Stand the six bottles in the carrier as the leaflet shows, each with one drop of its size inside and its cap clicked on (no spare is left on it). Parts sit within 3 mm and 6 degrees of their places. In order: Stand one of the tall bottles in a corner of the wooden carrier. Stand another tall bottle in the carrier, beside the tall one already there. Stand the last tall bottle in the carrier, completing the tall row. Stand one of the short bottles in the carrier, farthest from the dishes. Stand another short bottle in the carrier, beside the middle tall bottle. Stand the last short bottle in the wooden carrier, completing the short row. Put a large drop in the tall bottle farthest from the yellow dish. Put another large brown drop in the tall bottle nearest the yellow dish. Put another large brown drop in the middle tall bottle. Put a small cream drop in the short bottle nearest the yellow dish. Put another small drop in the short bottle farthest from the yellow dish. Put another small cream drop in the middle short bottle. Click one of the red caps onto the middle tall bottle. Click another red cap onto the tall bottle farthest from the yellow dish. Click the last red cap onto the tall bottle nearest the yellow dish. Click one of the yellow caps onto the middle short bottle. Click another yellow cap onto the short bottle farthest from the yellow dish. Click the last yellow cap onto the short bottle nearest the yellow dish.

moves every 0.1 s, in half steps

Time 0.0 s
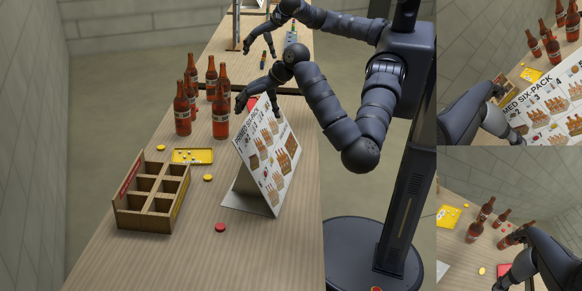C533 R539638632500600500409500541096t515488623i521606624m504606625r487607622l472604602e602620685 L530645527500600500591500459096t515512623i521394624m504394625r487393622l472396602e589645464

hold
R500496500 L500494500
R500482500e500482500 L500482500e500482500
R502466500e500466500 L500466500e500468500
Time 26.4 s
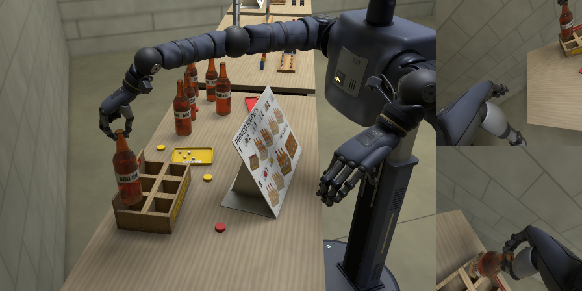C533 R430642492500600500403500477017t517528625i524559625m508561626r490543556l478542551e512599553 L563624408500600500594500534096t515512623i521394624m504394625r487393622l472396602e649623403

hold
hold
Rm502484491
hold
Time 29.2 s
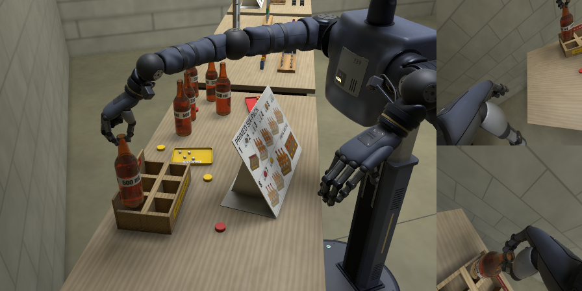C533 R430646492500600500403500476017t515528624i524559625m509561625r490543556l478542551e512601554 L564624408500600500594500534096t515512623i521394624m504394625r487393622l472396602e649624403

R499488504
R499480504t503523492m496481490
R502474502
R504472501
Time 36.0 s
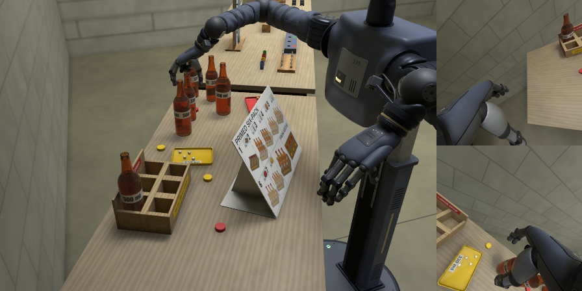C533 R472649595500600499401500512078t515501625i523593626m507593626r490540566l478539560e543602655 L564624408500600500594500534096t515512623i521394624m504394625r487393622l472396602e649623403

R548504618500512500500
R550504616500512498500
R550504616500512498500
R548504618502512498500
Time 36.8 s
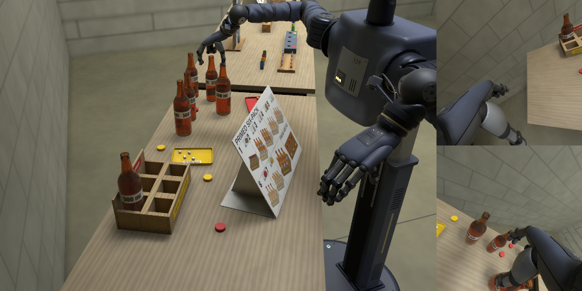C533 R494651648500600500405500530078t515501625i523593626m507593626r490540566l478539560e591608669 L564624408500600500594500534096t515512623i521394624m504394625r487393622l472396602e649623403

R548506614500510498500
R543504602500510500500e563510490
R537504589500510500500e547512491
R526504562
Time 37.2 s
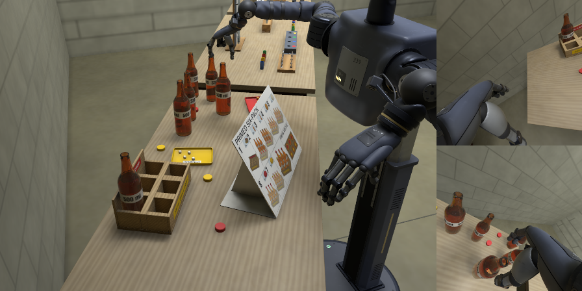C533 R503652669500600499407500537078t515501625i523593626m507593626r490540566l478539560e605609667 L564624408500600500594500534096t515512623i521394624m504394625r487393622l472396602e649624404

R515502538502504498500
R505498517
R501500504500502500500
hold
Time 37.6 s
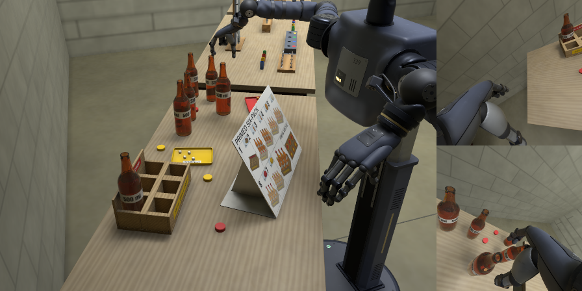C533 R504652673500600500408500539078t515501625i523593626m507593626r490540566l478539560e607609666 L564624408500600500594500534096t515512623i521394624m504394625r487393622l472396602e649623403

hold
hold
hold
R498500500
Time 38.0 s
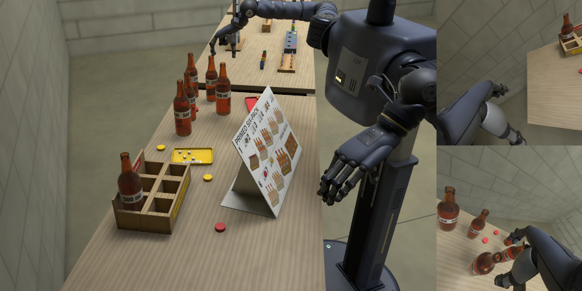C533 R504652673500600500408500539078t515501625i523593626m507593626r490540566l478539560e607609666 L564624408500600500594500534096t515512623i521394624m504394625r487393622l472396602e649623403

R496502499
hold
hold
hold
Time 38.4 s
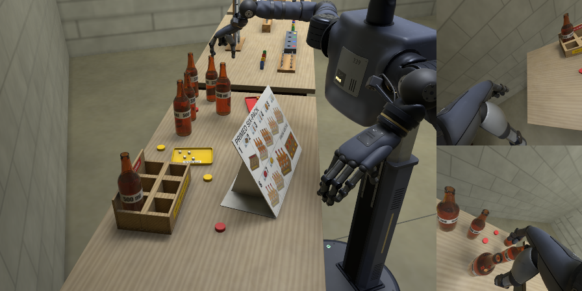C533 R504653673500600500408500539078t515501625i523593626m507593626r490540566l478539560e607609666 L564624408500600500594500534096t515512623i521394624m504394625r487393622l472396602e649624403

R500518498t500505500i500494500m500494500
R498538498t500510500i500489500m500488500
R498550498t500510500i500489500m500488500
R500550498t500510500i500489500m500488500e502512498
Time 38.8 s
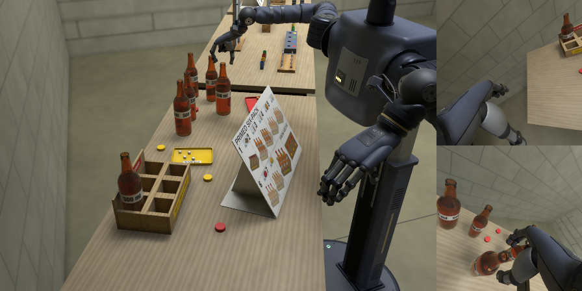C533 R504661672500600500408500539057t515510625i523582626m507581626r490540566l478539560e607609666 L564624408500600500594500534096t515512623i521394624m504394625r487393622l472396602e649624403

R500536500t500509500i500488500m500487500
R500520500t500509500i500488500m500487500
Rt500509500i500487500m500487500
Rt500510500i500487500m500488500
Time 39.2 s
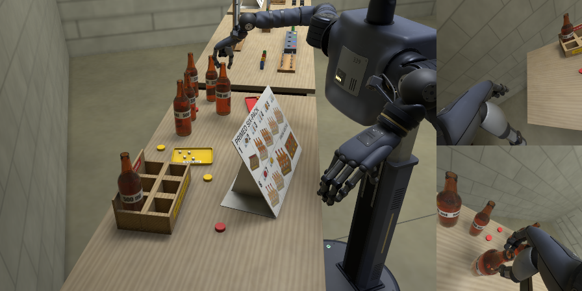C533 R504665672500600500408500539029t515522625i524566626m507565626r490540566l478539560e607611666 L564624408500600500594500534096t515512623i521394624m504394625r487393622l472396602e649624404

R500500500t500512499i500493499m500494499
Rt500512499i500496499m500500499
Rt500504499i500496499m500496498l501500499
Rt501510496i499490497m499490496r500501498l501500498
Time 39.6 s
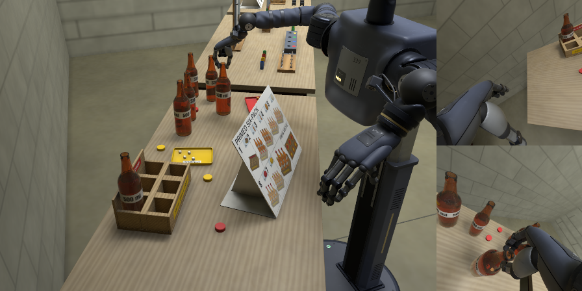C533 R504665672500600500408500539020t515528625i524562626m507562626r490540566l479539559e607611666 L564624408500600500594500534096t515512623i521394624m504394625r487393622l472396602e649624404

Rt502517493i497485495m499485494r500500497l501500497
Rt502520493i498488496m499488495r500500497
Rt503522493i498488496m499489496r500500497l501500497
R502494500r500500497
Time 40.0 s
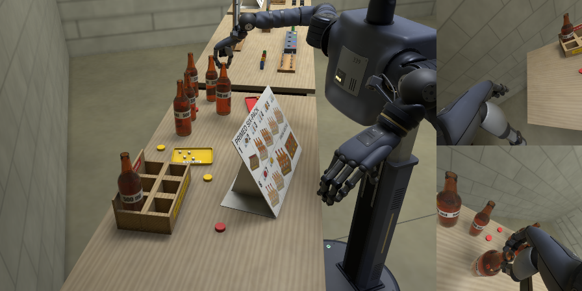C533 R504665672500600500408500539017t515527624i524560625m506559625r490540562l479539556e607611666 L563624408500600500594500534096t515512623i521394624m504394625r487393622l472396602e649623404

R500488498r500500497l500500498
R499476494500498500500r500501497l500500498
R496464487
R493458474500494500500t502522493r500501497l500501498
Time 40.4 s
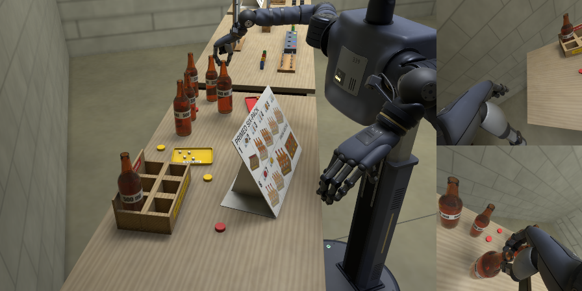C533 R503661671500600500407501537017t516527624i524560625m506559625r490541558l479539553e607610666 L563624408500600500594500534096t515512623i521394624m504394625r487393622l472396602e649623404

R488450459500490502500
R481450443500488500500e476498505
R476456428500486500500r500501499l500501499e470502506
R472462415500482500500
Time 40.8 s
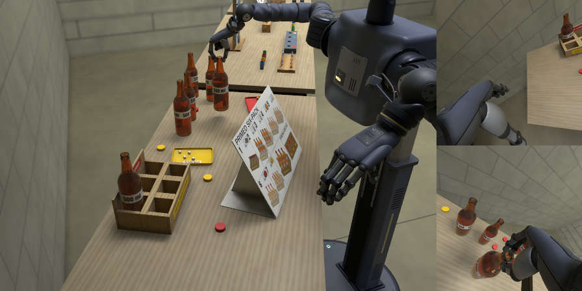C533 R499653659500600500404500529017t516527624i524560625m505559625r490542557l478540552e602609667 L563624408500600500594500534096t515512623i521394624m504394625r487393622l472396602e649623403

R470466406500478500500
R469470400500478500500
R470470398500478500500i497487495r499501499l500501499e432498503
R469470400500478500500
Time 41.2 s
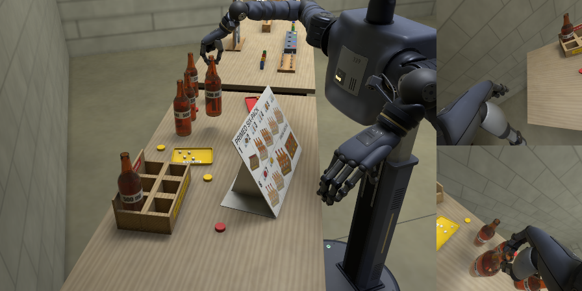C533 R492647638500600500401500513017t516527624i524560625m505559625r490542556l478541551e589608669 L563624408500600500594500534096t515512623i521394624m504394625r487393622l472396602e649623404

R467470400500478500500
R467470400498478500500
R467470400498478500500
R467474400500478500500
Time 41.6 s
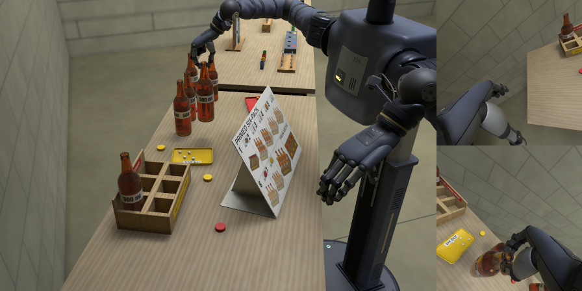C533 R483641613500600500400501494017t516527624i523560625m505558625r489543556l478542551e571604667 L563624408500600500594500534096t515512623i521394624m504394625r487393622l472396602e649623404

R465478399500478500500
R461480400500478502500
R458482404498478502500
R458484404498478500500
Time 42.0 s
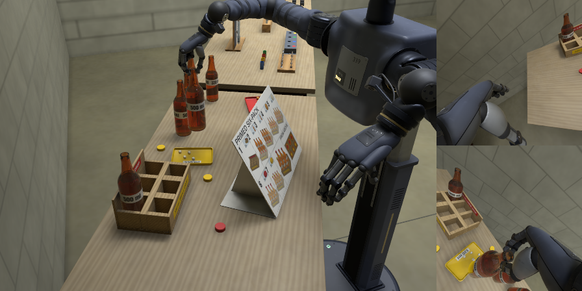C533 R475639594500600500402500479017t516527624i523560625m505558625r489543556l478542551e551601660 L563624408500600500594500534096t515512623i521394624m504394625r487393622l472396602e649623404

R456488403500478500500t501522493
R454490403500478502500
R454490403500478502500
R456488403500478502500
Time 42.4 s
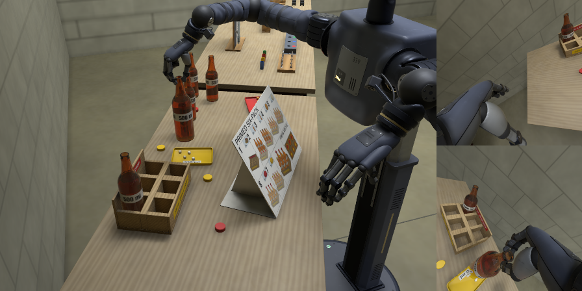C533 R463637569501600500408501460017t515527624i523560625m505558625r489543556l478542551e533599647 L563624408500600500594500534096t515512623i521394624m504394625r487393622l472396602e649623404

R456490403500478502500e435488430
R456490403500478502500e438490424
R454488403500478502500e443488419
R454488403498478500500
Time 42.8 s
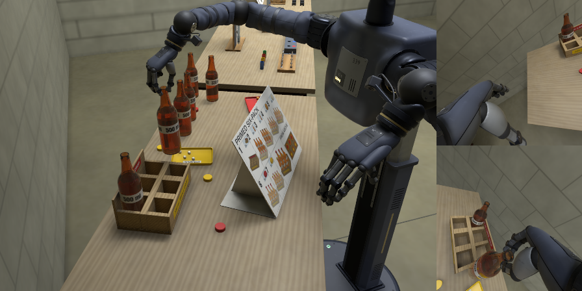C533 R453637548501600501417501445017t515527624i523560625m505558625r489543556l478542551e519597630 L563624408500600500594500534096t515512623i521394624m504394625r487393622l472396602e649623403

R456488405498478502500
R456492405500478502500
R455498409500478502500
R457502420500480502500
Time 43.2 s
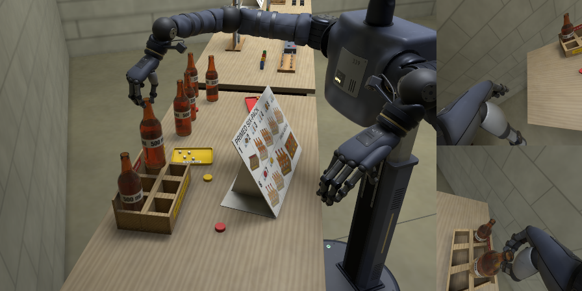C533 R442637527501600500427501431017t515527624i523560625m505558625r489543556l478542551e509598609 L563624408500600500594500534096t515512623i521394624m504394625r487393622l472396602e649623403

R463506431500484502500t500522493
R470506447498486502500
R477506461500488502500
R486506479500494502500
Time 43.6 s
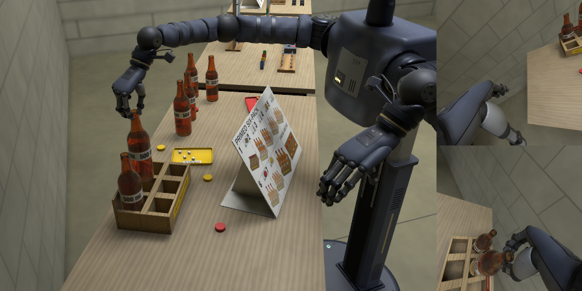C533 R436640515500600500435500424017t514527624i523560625m505559626r489543556l478542551e506600592 L563624408500600500594500534096t515512623i521394624m504394625r487393622l472396602e649623403

R492502488500496502500
hold
R502494500
hold
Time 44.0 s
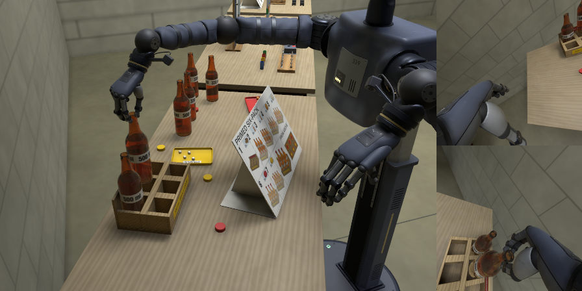C533 R435641514500600500436500424017t514527624i523560625m505559626r489543556l478542551e506601589 L563624408500600500594500534096t515512623i521394624m504394625r487393622l472396602e649623403

hold
hold
hold
R504490501
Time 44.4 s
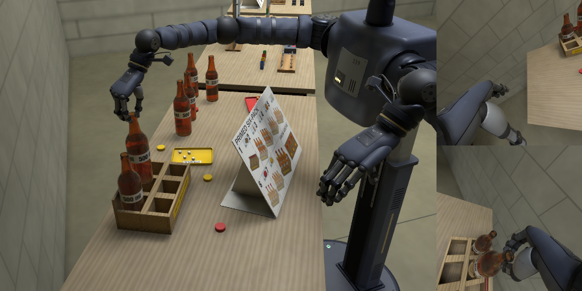C533 R435641514500600500436500424017t514527624i523560625m505559626r489543556l478542551e506601590 L563624408500600500594500534096t515512623i521394624m504394625r487393622l472396602e649624403

hold
R504490503
R504492503
hold
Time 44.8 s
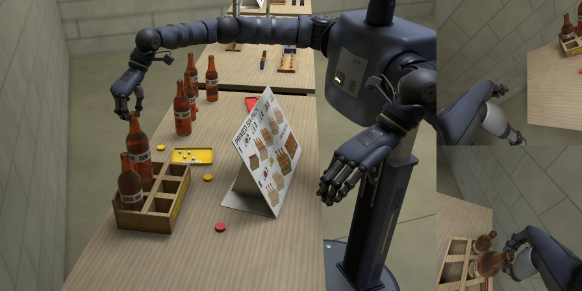C533 R435641515500600500436500424017t514527624i523560625m505559626r489543556l478542551e506601590 L563624408500600500594500534096t515512623i521394624m504394625r487393622l472396602e649624403

hold
hold
hold
hold
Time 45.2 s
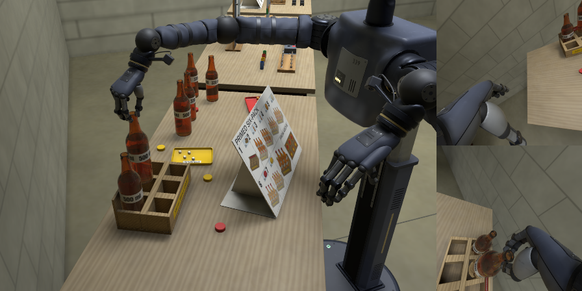C533 R435641515500600500436500424017t514527624i523560625m505559626r489543556l478542551e506601590 L563624408500600500594500534096t515512623i521394624m504394625r487393622l472396602e649624403

R502496500
R500500500
R500504500
R500506500e500498498
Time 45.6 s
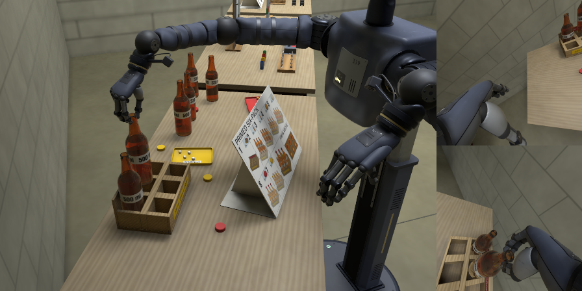C533 R434643515500600500436500424017t514527624i523560625m505559626r489543556l478542551e506602590 L563624408500600500594500534096t515512623i521394624m504394625r487393622l472396602e649624403

R500506502e498502498
R500506502e498506498
R500510500e501500496
R502512500
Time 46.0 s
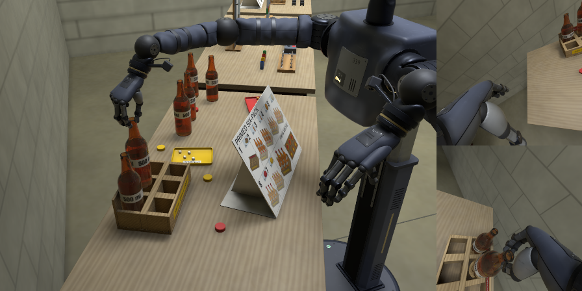C533 R434646515500600500436500424017t514527624i523560625m505559626r489543556l478542551e506602589 L563624408500600500594500534096t515512623i521394624m504394625r487393622l472396602e649624403

R502508500
R502508500
R504508501
R504502501
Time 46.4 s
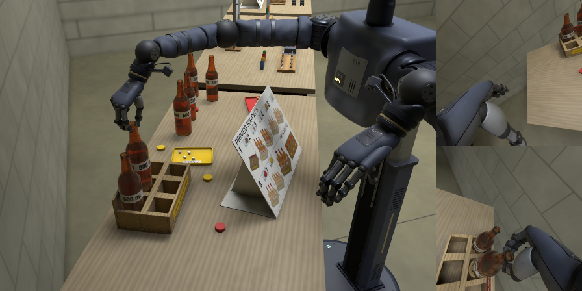C533 R434649515500600500436500424017t514527624i523560625m505559626r489543556l478542551e506604589 L563624408500600500594500534096t515512623i521394624m504394625r487393622l472396602e649623403

R502496500
R502494500t502522493
hold
hold
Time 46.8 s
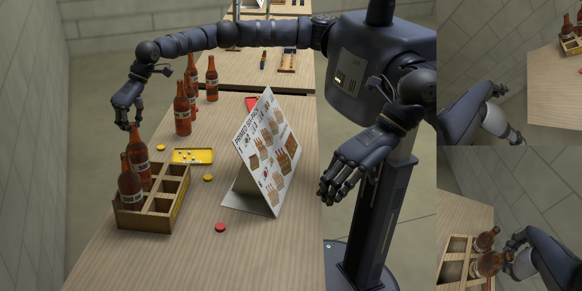C533 R434650515500600500436500424017t514527624i523560625m505559626r489543556l478542551e506604589 L563624408500600500594500534096t515512623i521394624m504394625r487393622l472396602e649624403

R504504501
R504518501
R502532500
R502540500
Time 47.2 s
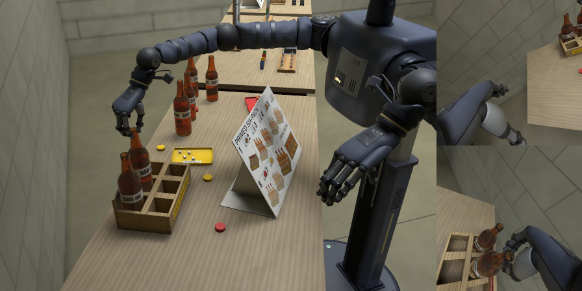C533 R434656515500600500436500424017t514527624i523560625m505559626r489543556l478542551e506607589 L563624408500600500594500534096t515512623i521394624m504394625r487393622l472396602e649624403

R502538500
R502526500
R502512500
R504502501
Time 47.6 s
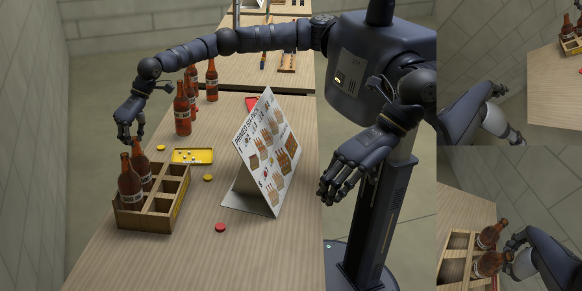C533 R434662515500600500436500424017t514527624i523560625m505559626r489543556l478542551e506611589 L563624408500600500594500534096t515512623i521394624m504394625r487393622l472396602e649624403

R504496501
hold
hold
R502500500t502516495i498490496m500492496
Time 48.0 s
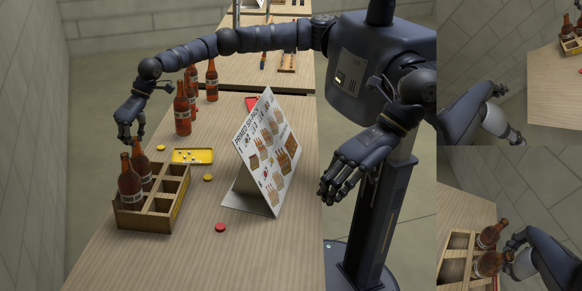C533 R434662515500600500436500424017t514527624i523560625m505559626r489543556l478542551e506611589 L563624408500600500594500534096t515512623i521394624m504394625r487393622l472396602e649624403

R502498500t501506499i500497499m500497499
Rt500499500i500501500m500501500
Rt500499500i500503500m500503500
R500492500t500498500i500504500m500504500
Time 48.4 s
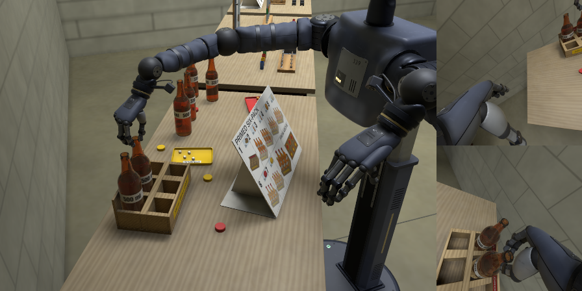C533 R434662515499600500436500424022t514524624i523562625m505561625r489543556l478542551e506611589 L564624408500600500594500534096t515512623i521394624m504394625r487393622l472396602e649624403

R500484500t500497499i500504500m500504500
R502470502t500490499i500513500m500514500r500498504l501499504
R504456511500502498500t501483500i500520500m500521500r500499503l500499503
R508454530500504500500t501478501i500524500m500526500r500498506l501498505e501468537
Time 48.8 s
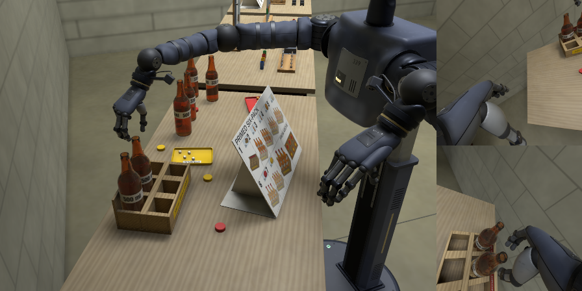C533 R435654516500600500435500424054t515511624i523580626m506579626r490541559l478541554e506608590 L564624408500600500594500534096t515512623i521394624m504394625r487393622l472396602e649624403

R514460554500506500500t500485501i500518500m501519500l500499502e506472562
R520474584500508500500t500494500l500500502
R526488605500510498500r500500502l501500502
R528496616500512498500r500500502l501500502
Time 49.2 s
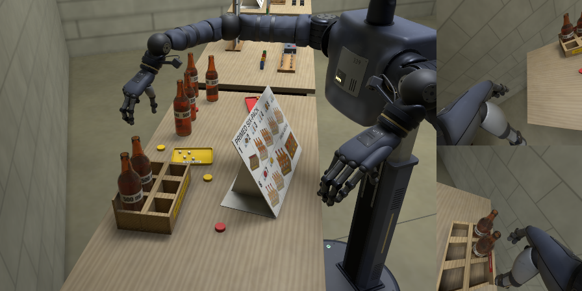C533 R439649536500600500430500429078t515501625i523593626m506594626r490540563l478540557e509604609 L564624408500600500594500534096t515512623i521394624m504394625r487393622l472396602e649624403

R529500618500514500500r500500502
R531500619500514498500r500500502l500500502e548496604
R531500619500512498500e554494595
R531500620500512498500e560498588
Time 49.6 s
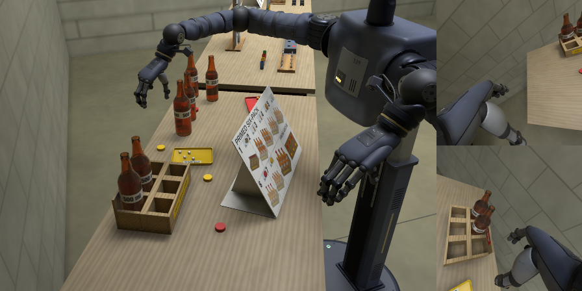C533 R446650562499600500423500437078t515501625i523593626m506594626r490540565l478540559e519604632 L564624408500600500594500534096t515512623i521394624m504394625r487393622l472396602e649624403

R529502620500512498500e563500580
R529502620500512498500e565500572
R529502620500512498500e568500567
R527504618500512500500e570500559
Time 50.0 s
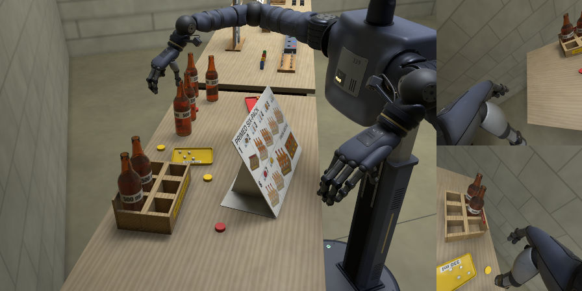C533 R453650589500600500417500444078t515501625i523593626m506594626r490540566l478540559e535604649 L564624408500600500594500534096t515512623i521394624m504394625r487393622l472396602e649624403

R525506617500512500500
R525506619500514498500
R525506619500514498500
R521506608500512500500
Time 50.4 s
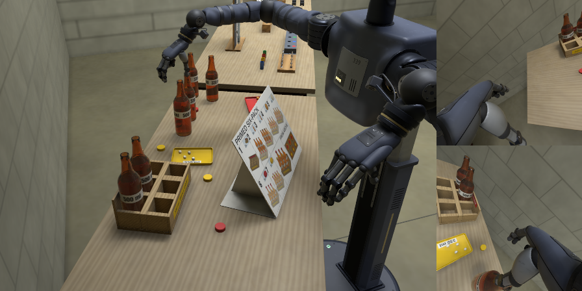C533 R458651616500600500412500453078t515501625i523593626m506594626r490540566l478540559e550604659 L564624408500600500594500534096t515512623i521394624m504394625r487393622l472396602e649624403

R518506591500508500500
R514504564500506500500
R507502536
R503500517
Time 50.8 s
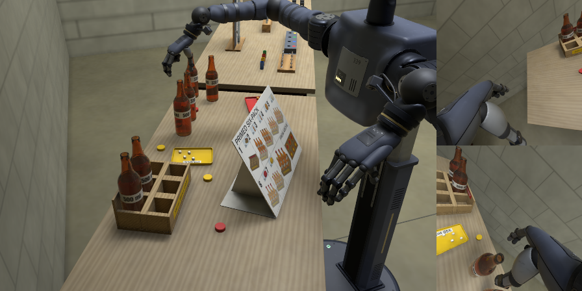C533 R461652628500600499410499456078t515501625i523593626m506594626r490540566l478540559e558603663 L564624408500600500594500534096t515512623i521394624m504394625r487393622l472396602e649624403

hold
hold
R500500498500502500500
hold
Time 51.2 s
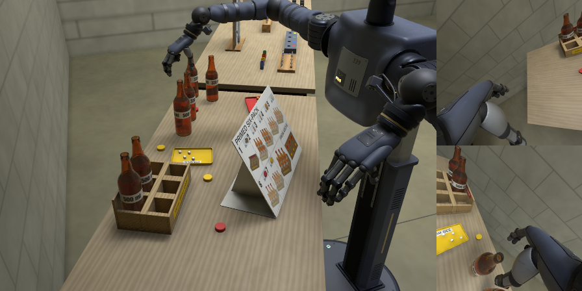C533 R461652628500600500410500457078t515501625i523593626m506594626r490540566l478540559e558603663 L564624408500600500594500534096t515512623i521394624m504394625r487393622l472396602e649624403

R500500500
hold
hold
R498502500
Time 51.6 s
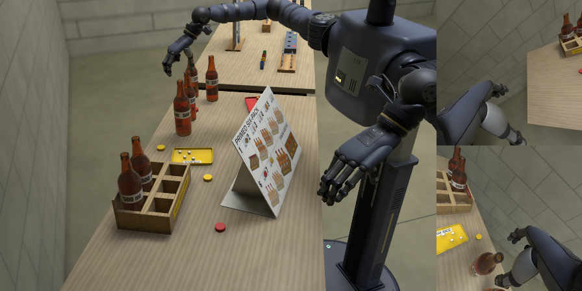C533 R461652628500600500410500457078t515501625i523593626m506594626r490540566l478540559e558603663 L564624408500600500594500534096t515512623i521394624m504394625r487393622l472396602e649624403

hold
R498502500
hold
hold
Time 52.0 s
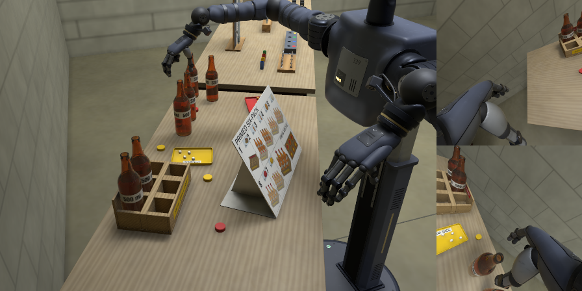C533 R461653628500600500410500457078t515501625i523593626m506594626r490540566l478540559e558603663 L564624408500600500594500534096t515512623i521394624m504394625r487393622l472396602e649624403

hold
R500518498t500507500i500492500m500492500
R498536498t500511500i500489500m500489500
R498548498t500511500i500489500m500488500
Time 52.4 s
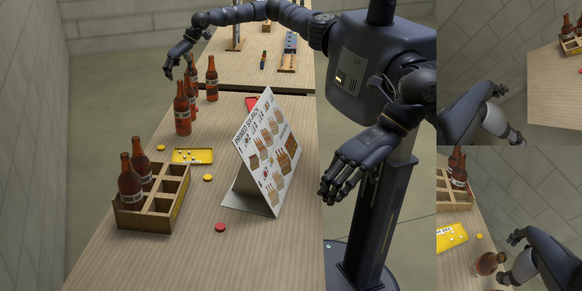C533 R460658628500600500410500457061t515509625i523584626m506585626r490540566l478540559e557604663 L564624408500600500594500534096t515512623i521394624m504394625r487393622l472396602e649624403

R498550498t500510500i500489500m500488500
R500538500t500510500i500488500m500487500
R500520500t500509500i500488500m500487500
R500508500t500510500i500487500m500487500
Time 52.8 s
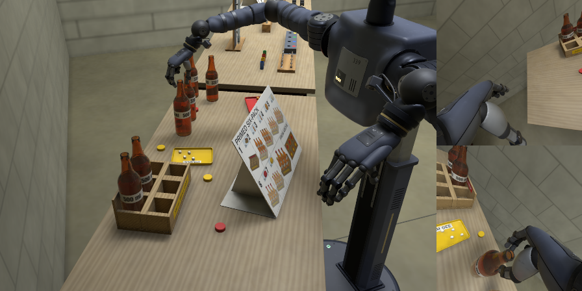C533 R460665627500600500410500457034t515521625i523569626m506568626r490540566l478540559e556604662 L564624408500600500594500534096t515512623i521394624m504394625r487393622l472396602e649624403

Rt500510500i500487500m500488500
Rt500511499i500494499m500493499
Rt500501499m500498498
Rt501508497i499496498m500495497r500500499l501500499
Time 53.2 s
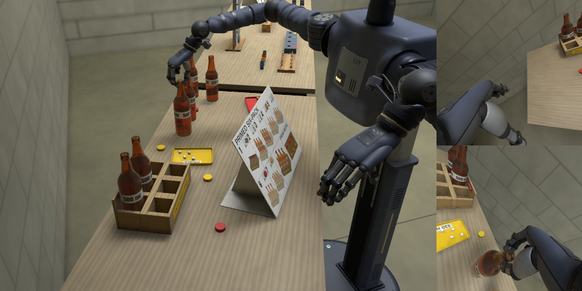C533 R460665627500600500410500457021t515527624i524563625m507562625r490540566l478540559e556604662 L563624408500600500594500534096t515512623i521394624m504394625r487393622l472396602e649624403

Rt502516495i499491497m499491496r500500497l501500497
Rt502520493i498489496m499489495
Rt502519494r500500497l501500498
Rt502520494i498488496m500489495r500500497l501500498
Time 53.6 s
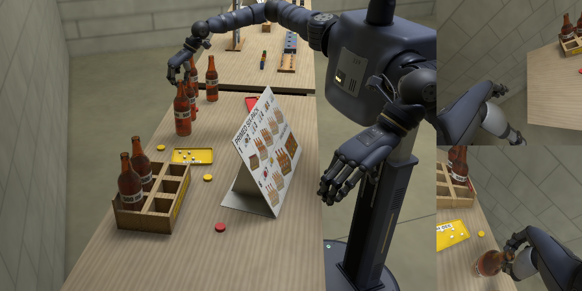C533 R460665627500600500410500457018t515529624i523562625m506561625r490540562l479540556e556604662 L563624408500600500594500534096t515512623i521394624m504394625r487393622l472396602e649624403

Rl500500498
R502496500r500501497l500500498
R504494501l500500498
Rr500501497l500501498
